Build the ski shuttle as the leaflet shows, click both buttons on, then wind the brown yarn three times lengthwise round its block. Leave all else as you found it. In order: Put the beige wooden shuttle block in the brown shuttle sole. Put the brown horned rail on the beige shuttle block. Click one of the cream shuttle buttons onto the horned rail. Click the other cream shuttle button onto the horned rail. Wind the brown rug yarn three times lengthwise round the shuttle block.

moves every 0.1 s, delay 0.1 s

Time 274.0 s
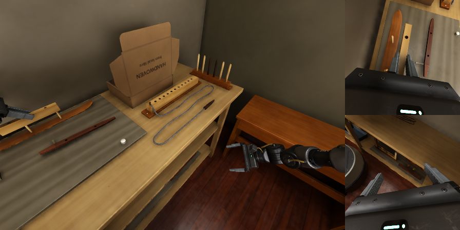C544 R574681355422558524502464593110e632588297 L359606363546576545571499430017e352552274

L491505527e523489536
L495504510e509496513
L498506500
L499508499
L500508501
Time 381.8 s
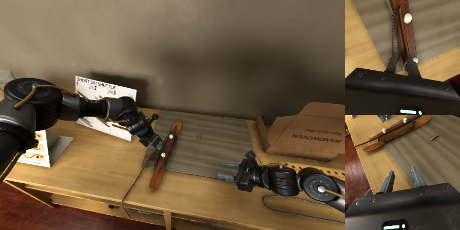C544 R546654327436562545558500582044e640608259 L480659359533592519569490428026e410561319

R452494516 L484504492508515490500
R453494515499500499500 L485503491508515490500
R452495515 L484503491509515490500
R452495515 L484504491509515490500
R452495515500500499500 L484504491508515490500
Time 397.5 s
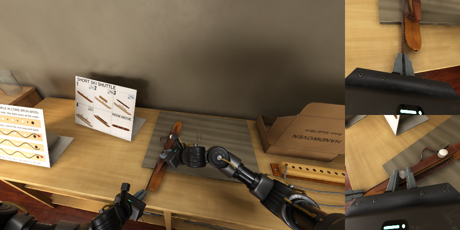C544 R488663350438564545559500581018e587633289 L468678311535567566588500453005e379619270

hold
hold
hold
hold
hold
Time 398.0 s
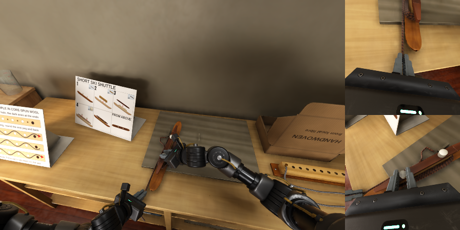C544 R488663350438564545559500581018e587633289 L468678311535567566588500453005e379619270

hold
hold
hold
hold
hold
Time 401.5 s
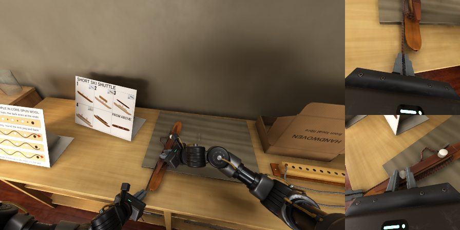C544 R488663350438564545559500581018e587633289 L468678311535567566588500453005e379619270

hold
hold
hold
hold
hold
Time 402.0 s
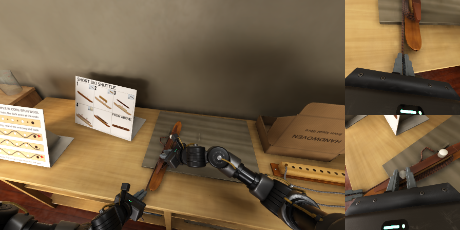C544 R488663350438564545559500581018e587633289 L468678311535567566588500453005e379619270

L500500498
L499500497
L499500496
L499500497500500500521
hold
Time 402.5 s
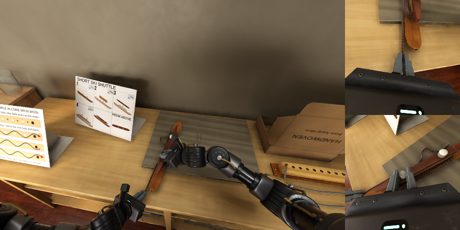C544 R488663350438564545559500581018e587633289 L468678310535567565588500453005e379620269

hold
hold
hold
hold
R500499500500500500523 L500496499
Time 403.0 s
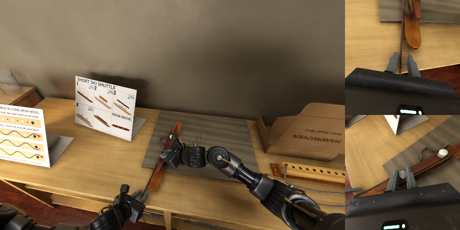C544 R488663350438564545559500581018e587633289 L468678310535567566588500453026e379620269

L499477497
R502497499 L497456497500501500514
R510483494 L494445503501504499500e482473513
R519467489 L493444511502508499500
R525460488 L492445517502510499500e468427536
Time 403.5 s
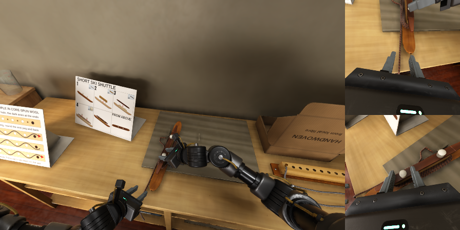C544 R491658349438564545559500581041e591631290 L466661311538566565587500450040e372609275

R529460490 L491447520502511498500e468416531
R532461491 L489447520502511498500e474414524
R532461491 L488448518501512499500e481415517
R533461491 L488448518501512499500e484419508
R533462491 L488452518501511499500
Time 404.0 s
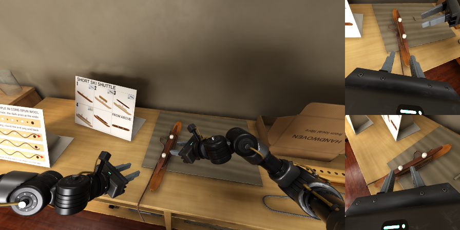C544 R506638344438564545559500581041e606617298 L462633320552562559575500434040e360568284

R533461492e534456515 L492468512500507500500
R531464492e535453513 L496488505
R520477495e523468507
Re509487503
L500500500
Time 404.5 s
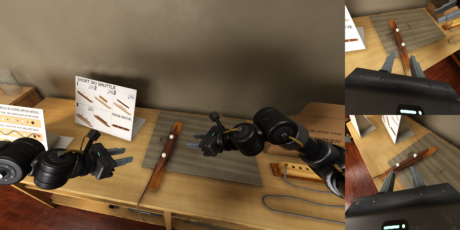C544 R519622340438564545559500581041e618601303 L459622324557562555569500428040e358557284

hold
R500499500
hold
hold
hold
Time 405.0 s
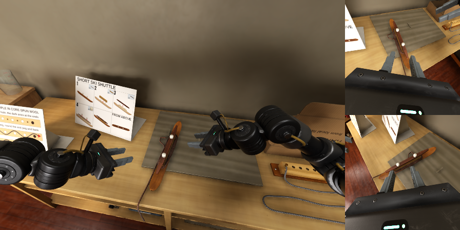C544 R519622340438564545559500581041e618600303 L459622324557562555569500428040e358557284

hold
hold
hold
hold
hold
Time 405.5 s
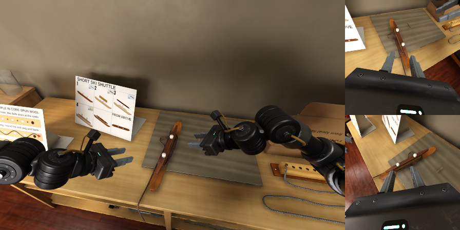C544 R519622340438564545559500581041e618600303 L459622324557562555569500428040e358557284

hold
hold
hold
hold
hold
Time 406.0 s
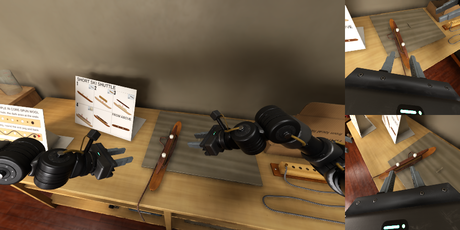C544 R519622340438564545559500581041e618600303 L459622324557562555569500428040e358557284

done
